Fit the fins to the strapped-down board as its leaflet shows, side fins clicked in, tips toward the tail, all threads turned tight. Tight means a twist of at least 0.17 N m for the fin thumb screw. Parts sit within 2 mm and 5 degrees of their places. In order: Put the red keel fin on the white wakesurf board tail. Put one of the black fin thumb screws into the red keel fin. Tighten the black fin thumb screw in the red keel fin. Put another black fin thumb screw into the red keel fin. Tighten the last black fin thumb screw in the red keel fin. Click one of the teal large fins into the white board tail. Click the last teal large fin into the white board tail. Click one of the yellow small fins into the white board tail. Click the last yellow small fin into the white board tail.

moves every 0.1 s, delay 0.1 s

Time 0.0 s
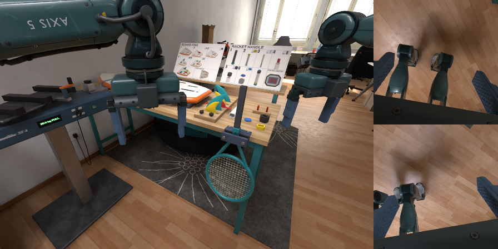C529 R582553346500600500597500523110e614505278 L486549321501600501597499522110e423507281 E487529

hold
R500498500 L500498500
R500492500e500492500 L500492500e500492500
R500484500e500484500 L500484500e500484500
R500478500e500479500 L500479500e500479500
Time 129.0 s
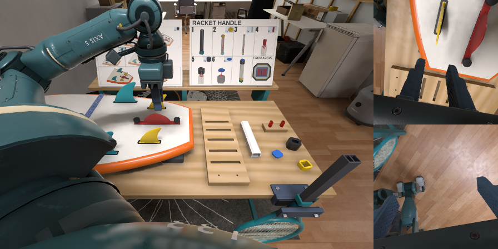C543 R646548239500600500578500438110e612499172 L484570343501600501499499600030e414542330 E539543

done
